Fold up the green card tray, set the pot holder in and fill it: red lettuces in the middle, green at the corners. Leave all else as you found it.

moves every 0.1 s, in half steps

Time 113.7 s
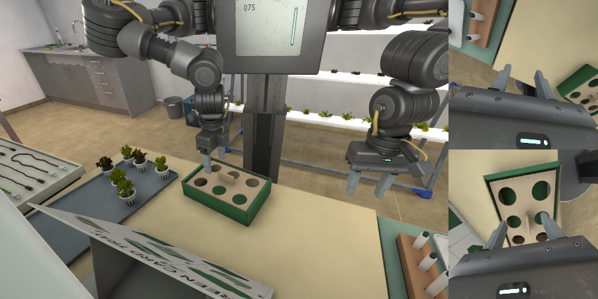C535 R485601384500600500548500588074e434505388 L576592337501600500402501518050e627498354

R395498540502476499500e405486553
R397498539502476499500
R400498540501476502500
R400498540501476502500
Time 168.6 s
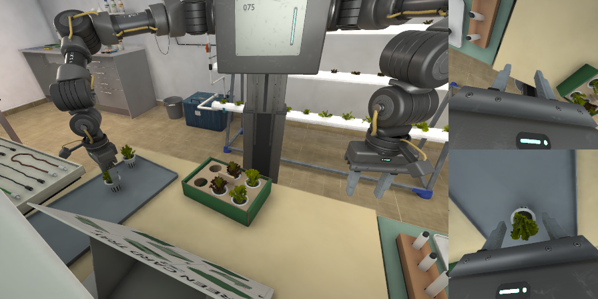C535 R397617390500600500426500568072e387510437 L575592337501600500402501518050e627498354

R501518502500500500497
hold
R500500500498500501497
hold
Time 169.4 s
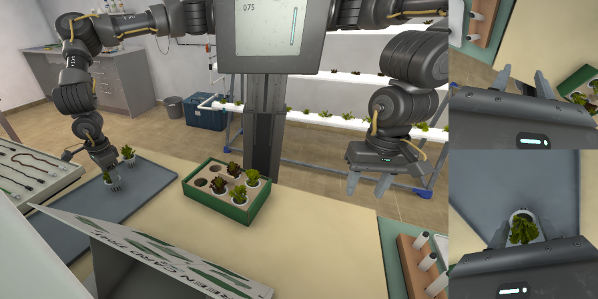C535 R397620390500600499426500568060e387511437 L575592337501600500402501518050e627498354

R500500500500500500497
hold
R500500500500500500497
hold
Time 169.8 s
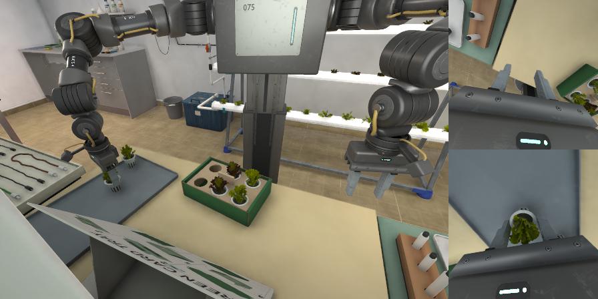C535 R397620390500600499426500568054e387511437 L575592337501600500402501518050e627498354

R500500500500500500497
hold
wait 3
R500474500
R504448500
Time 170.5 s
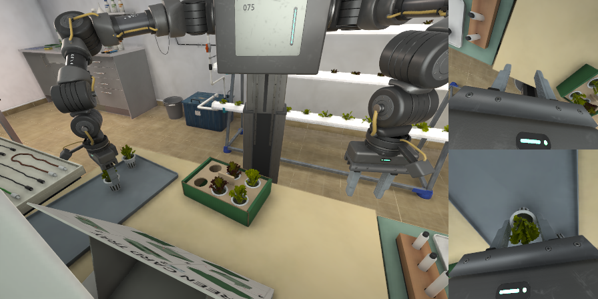C535 R397616390500600499426500568052e387511437 L575592337501600500402501518050e628498354

R526436505500504500500
R551442508500508500500
R577456508500514500500
R594470510502516499500
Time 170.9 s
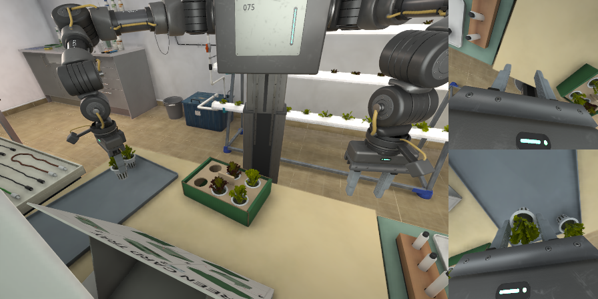C535 R409606391500600499431501573052e386505439 L575592337501600500402501518050e627498354

R601478511502516499500
R603480510500516500500e520492453
R603478510500518500500
R601476511502518499500
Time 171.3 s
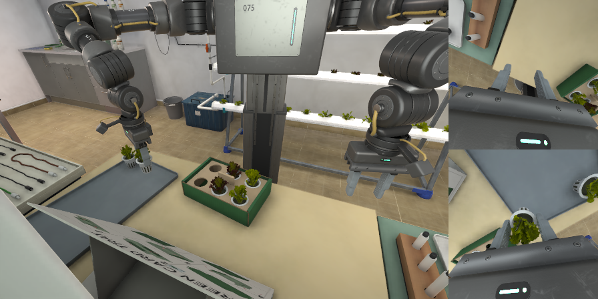C535 R431601393499600499441500581052e390504431 L575592337501600500402501518050e628498354

R601478511502518499500
R603478510500518500500
R604478512500518500500e555488422 Le500498500
R603478510501516497500e563486421 Le500496500
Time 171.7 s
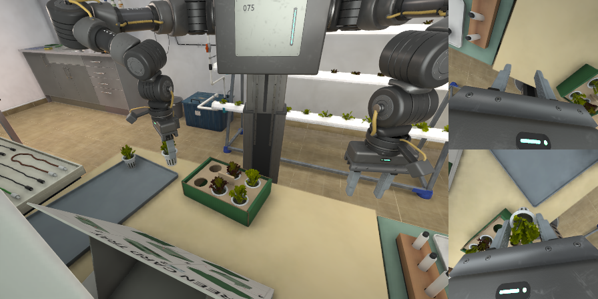C535 R452596396499600499451500587052e400503416 L575592337501600500402501518050e627498354

R601478511501516497500e577472418
R604478512500518500500e590462412
R601478511500518500500e599470419
R600478512502518499500
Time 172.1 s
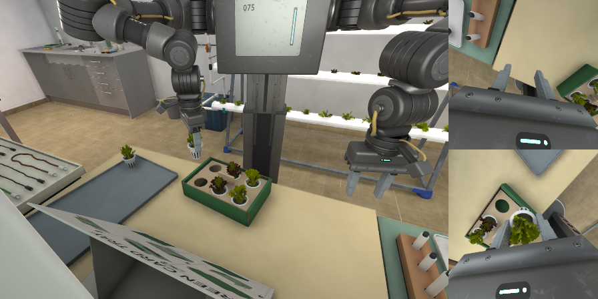C535 R474592398499600499463500593052e418497398 L575592337501600500402501518050e627498354

R585480509502514499500
R566484508500512500500
R538492504
R516496502
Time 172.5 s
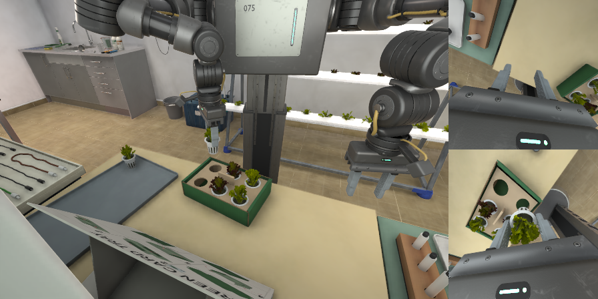C535 R486589399499600499469500595052e433494389 L576592337501600500402501518050e627498354

hold
R500500500
hold
hold
R502516499501502497500
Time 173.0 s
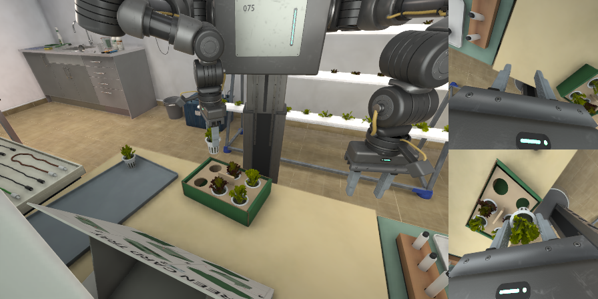C535 R486589399499600499469500595052e434494389 L575592337501600500402501518050e627498354

R503536497
R501554497
R500566500
R501572502e502564499
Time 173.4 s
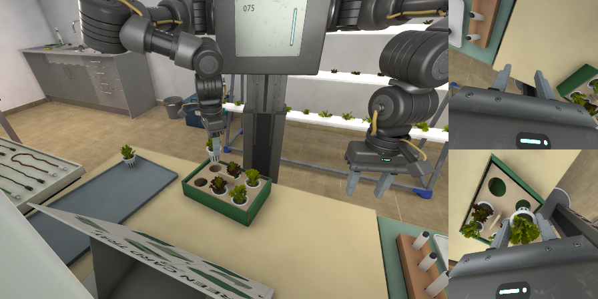C535 R487599399500600500470500595052e433504388 L575592337501600500402501518050e627498354

R501576502e503562501
R500568500
R498560501
R498540501
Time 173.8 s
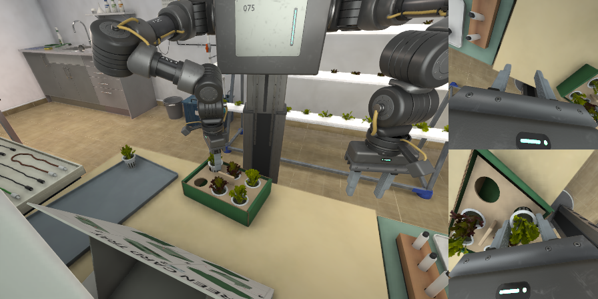C535 R487614399500600500470500595052e434517389 L575592337501600500402501518050e627498354

R500524500500500500509
hold
R501502502
hold
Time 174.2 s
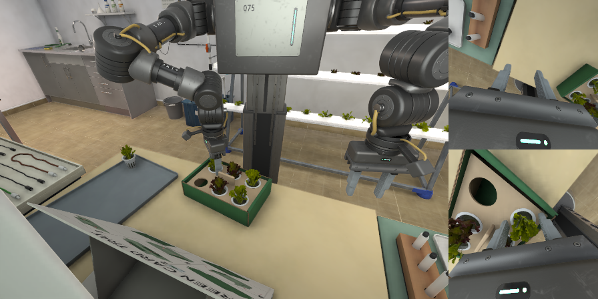C535 R487617399500600500470500595061e434519389 L576592337501600500402501518050e627498354

hold
hold
hold
R500474500
R498444501500500500513
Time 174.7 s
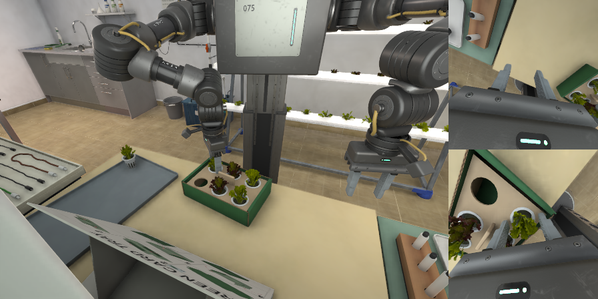C535 R487613399500600500470500595061e434518389 L575592337501600500402501518050e627498354

R488422503
R473422509
R442444517
R410476523e408472556
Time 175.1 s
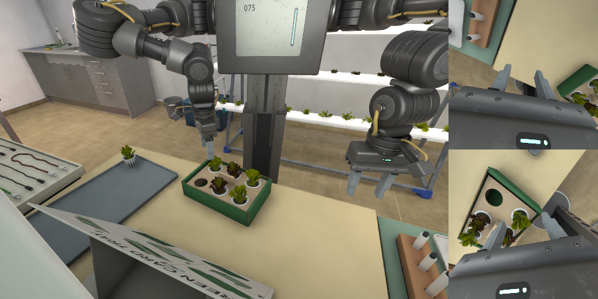C535 R478600401500600500470500595074e427505392 L576592337501600500402501518050e627498354

R390494527e390484576
R386500528e389490594
R387502530
R389500529
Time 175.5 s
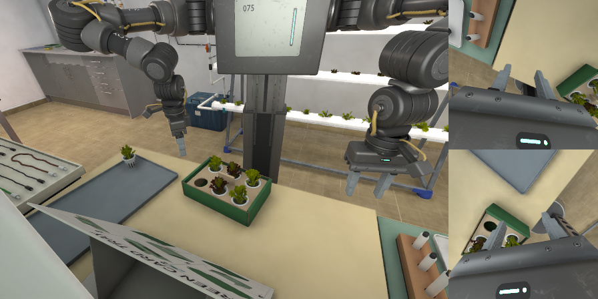C535 R455600407501600500470500595074e403503411 L575592337501600500402501518050e627498354

R389500529
R387500530
R387500530e436494631
R389500529e450496628
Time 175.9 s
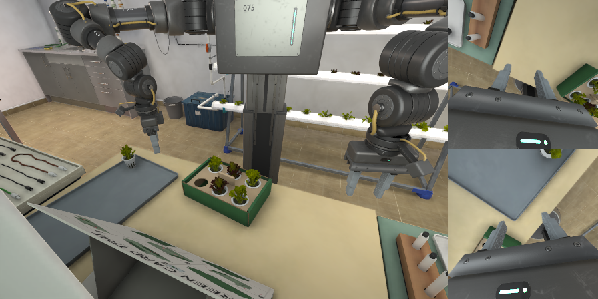C535 R431600413501600500470500595074e386503438 L575592337501600500402501518050e627498354

R389500529e462500625
R387500530e472502619
R386498528e483502608
R391500529e490504592
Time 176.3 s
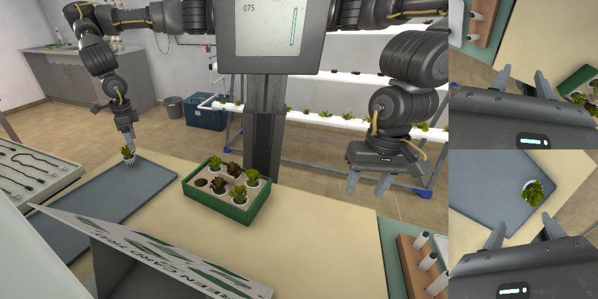C535 R407600419501600500470500595074e380503464 L575592337501600500402501518050e627498354

R406500524
R428500518
R456500509
R482500503
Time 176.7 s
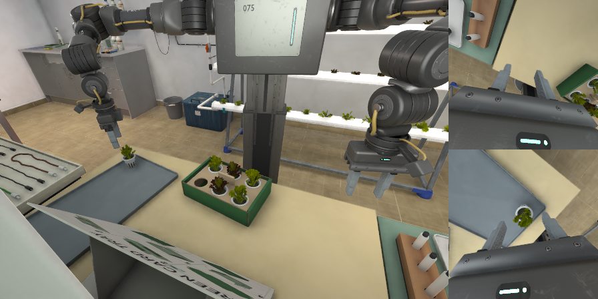C535 R394600423501600500470500595074e380504475 L575592337501600500402501518050e627498354

R496500501
hold
hold
hold
R504502500500486500500
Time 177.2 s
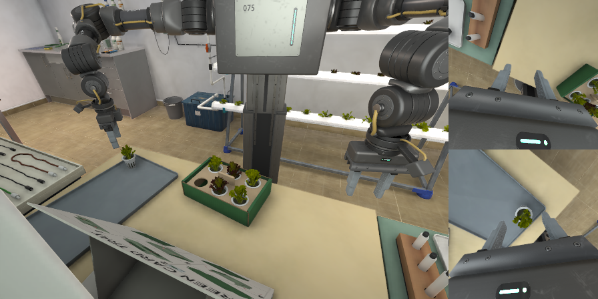C535 R394600423500600500470500595074e380504475 L575592337501600500402501518050e627498354

R512506502500472500500
R516510502500460500500
R519514503500454500497
R519522503500452500500
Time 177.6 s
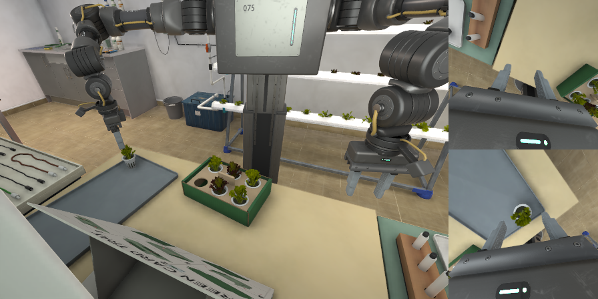C535 R397602423500600500446500584074e380505474 L575592337501600500402501518050e627498354

R515530505500456500500
R509550501498466501497
R503566501498478501500
R501566502500490500497
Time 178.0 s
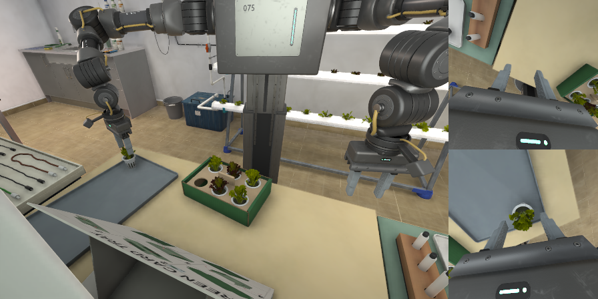C535 R399612424500600500426500568068e380507470 L575592337501600500402501518050e627498354

R500552500e503526481
R500528500500500500497
hold
R500498500498500501497
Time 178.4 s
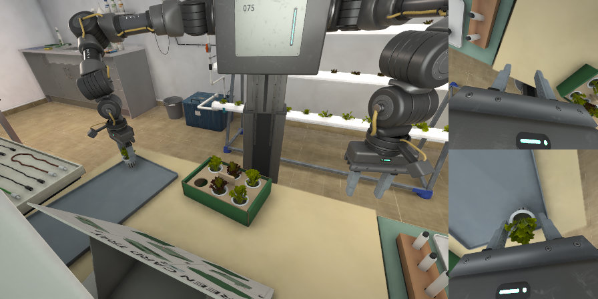C535 R399619424500600501425500567062e380511467 L575592337501600500402501518050e627498354

R500498500
R500500500500500500497
hold
R500500500500500500497
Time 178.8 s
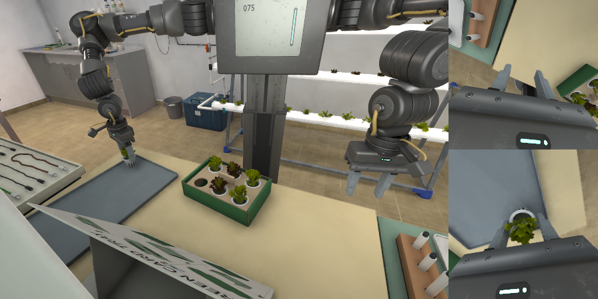C535 R399619424500600500425500567056e380511468 L575592337501600500402501518050e627498354

hold
R500498500500500500497
hold
hold
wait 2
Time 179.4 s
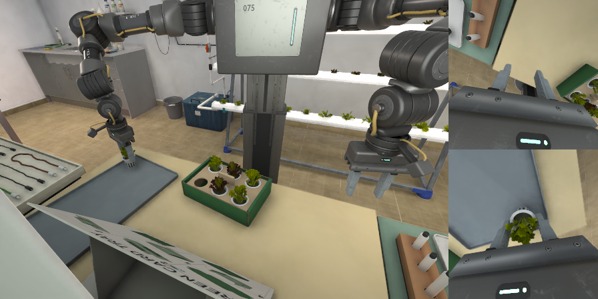C535 R399619424500600500425500567052e380511468 L575592337501600500402501518050e627498354

R502472499
R507444497500498500500
R528436484500492500500
R553444472500484500500
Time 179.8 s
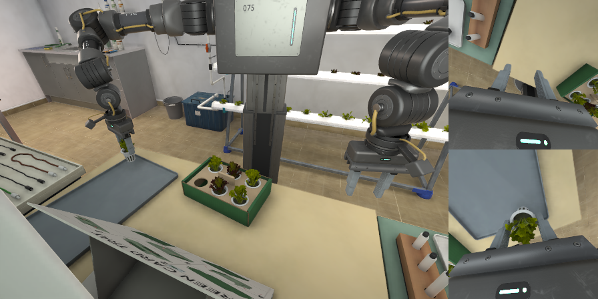C535 R403609422500600500423500564052e380508470 L575591337501600500402501518050e627498354

R577458456500476500500
R591470448500472500500
R598474444502470499500
R599476445502472499500e529490383
